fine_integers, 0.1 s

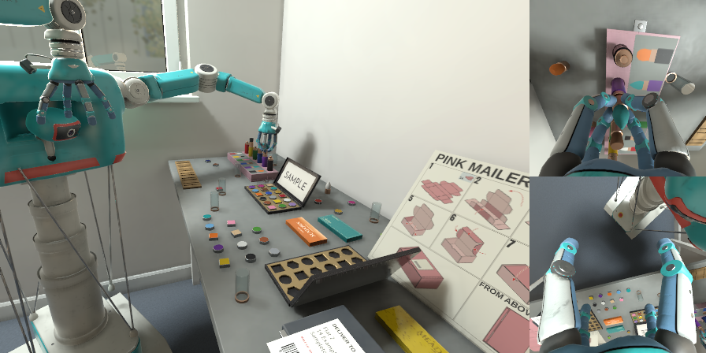R 288 25 307, 0 0 -100, 0 100 0, 126, tips 0 -73 123, 72 0 123, 0 72 123, -72 0 123. L 292 737 114, -5 -2 -100, 36 -93 0, 14, tips 0 15 122, 11 0 122, 0 -12 122, -17 0 123. Base. Camera 1032 -212 402, -58 74 -33, 78 63 4
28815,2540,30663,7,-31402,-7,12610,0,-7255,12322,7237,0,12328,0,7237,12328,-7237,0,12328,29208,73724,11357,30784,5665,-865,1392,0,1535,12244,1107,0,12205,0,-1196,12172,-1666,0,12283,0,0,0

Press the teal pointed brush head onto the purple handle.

28838,2590,30651,8,-31404,-1,12610,0,-7253,12323,7235,0,12329,0,7235,12329,-7235,0,12329,29161,73717,11153,30773,5654,-873,0,-100,-1066,10443,-2092,200,9607,-200,1902,9775,2034,200,9287,11,0,-3
